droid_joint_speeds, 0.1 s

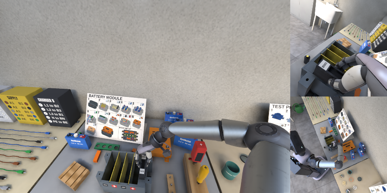R joints 123 57 39 111 -35 -42 -43, 406 -104 130, -33 15 -93, 42 91 -1, 18, tips 12 23 104, 20 54 105, 5 54 105, -8 36 47. Torso joints 823. Base. Head -18 32. Camera 137 -30 669, 81 -26 -53, -30 -95 0

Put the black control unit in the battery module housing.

[-0.08, -0.02, 0.00, -0.02, 0.01, 0.05, -0.05, 0.95, 0.000, 0.000, 0.000, 0.000, 0.000, 0.000, 0.000, 0.000, 0.000, 0.000, 0.000, 0.000, 0.000, 0.000, 0.000, 0.00, 0.00, 0.00]
